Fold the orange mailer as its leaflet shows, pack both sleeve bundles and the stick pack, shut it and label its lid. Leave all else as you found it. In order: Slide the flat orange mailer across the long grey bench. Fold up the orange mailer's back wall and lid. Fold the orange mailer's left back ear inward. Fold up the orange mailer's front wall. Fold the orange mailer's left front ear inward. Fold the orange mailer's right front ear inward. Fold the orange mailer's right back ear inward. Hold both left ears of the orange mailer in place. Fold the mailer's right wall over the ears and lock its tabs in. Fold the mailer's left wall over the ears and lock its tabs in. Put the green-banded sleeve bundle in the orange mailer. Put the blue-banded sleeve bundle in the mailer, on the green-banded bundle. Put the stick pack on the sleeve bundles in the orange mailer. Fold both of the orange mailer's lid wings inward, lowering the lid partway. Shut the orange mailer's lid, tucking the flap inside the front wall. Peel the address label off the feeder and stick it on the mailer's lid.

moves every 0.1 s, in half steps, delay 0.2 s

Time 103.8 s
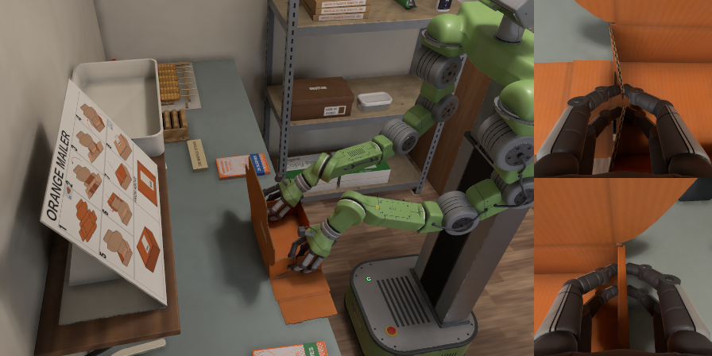C541 R505764518424562483477498597005t518489645i518510644m482509644r482488644e618723568 L530767466444582487477499597000t520504646i518490646m482493646r482507646e640725481

R501494502505502481500t500522488
R499494502505502474500t500521488
R502498501507502469500
R502502501507500467500
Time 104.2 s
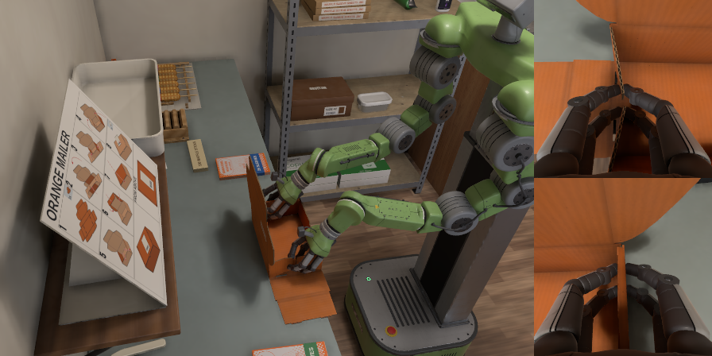C541 R506764518434574486479500598003t518490644i518508644m482509645r482490644e613719566 L529767466444582488478499597000t520504646i518490646m482493645r482507646e640725481

R502506501507500467500
R503508503505500474500
Rt500520489i500471483m500469479
hold
